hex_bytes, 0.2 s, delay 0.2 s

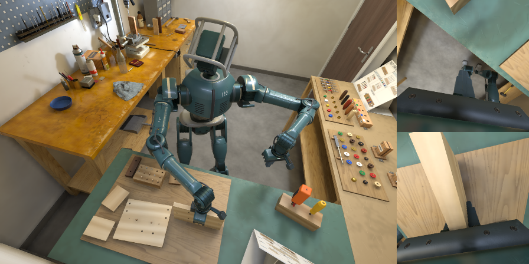R 54 890 300, -1 100 0, -23 -1 -97, 18. L 400 828 546, -3 100 8, -99 -2 -16, 0. Base. Camera 978, 4 74 67, 100 -5 0

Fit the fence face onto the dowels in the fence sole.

7FE8007C2800800800FFF81487D7DA7F683C83CFFF800800800
